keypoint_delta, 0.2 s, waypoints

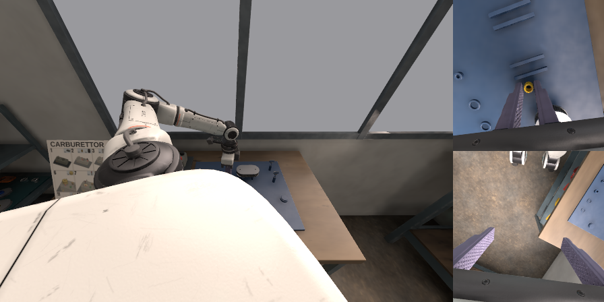R 347 164 46, 0 100 0, -34 0 94, 128. L 11 557 510, 0 100 0, 16 0 99, 21. Base. Head 70 38. Camera 587, 0 61 79, 100 0 0

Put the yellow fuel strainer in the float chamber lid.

R501500499 L500500500500500494502500506 B500500500 E500500
